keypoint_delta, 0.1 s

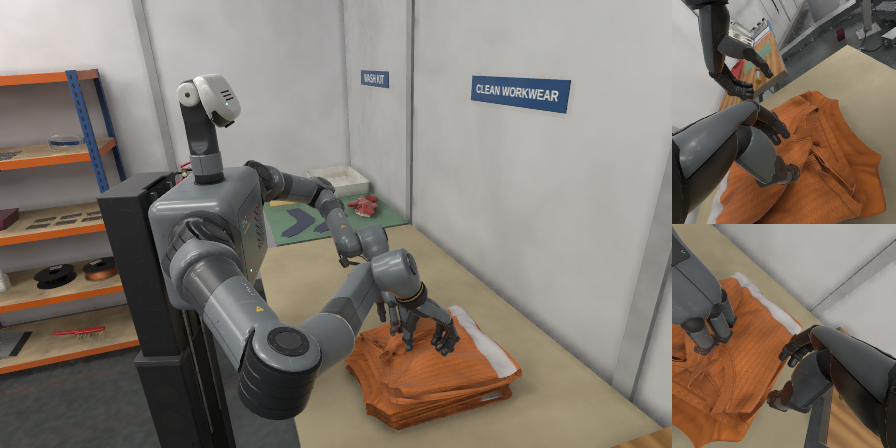R 157 599 738, -16 99 -5, 95 17 27, 50, tips 17 14 124, 27 80 124, 6 80 124, -16 80 121. L 99 644 881, -1 100 0, -45 0 90, 42, tips 17 -17 124, 26 -76 125, 6 -76 125, -15 -76 121. Base. Camera 791, -2 38 92, 100 6 0

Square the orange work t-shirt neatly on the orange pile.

R500500500495499499504500501t500499499i499500500m500500500r500500500 L500501501503501494500500503t500501500i500501500m500500500r500500500 B500500500
